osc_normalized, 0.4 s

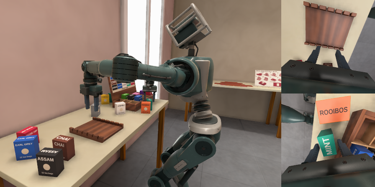R 344 -164 76, 0 0 -100, 90 44 0, 60. L 451 377 151, 1 -1 -100, -100 8 -1, 51. Base. Camera -94 975 405, 40 -89 -22, -91 -42 2

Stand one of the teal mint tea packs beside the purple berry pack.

[-0.001, -0.001, -0.014, 0.004, 0.005, -0.001, 0.24, 0.000, 0.000, 0.000, 0.000, 0.000, 0.000, 0.07, 0.000, 0.000, 0.000]
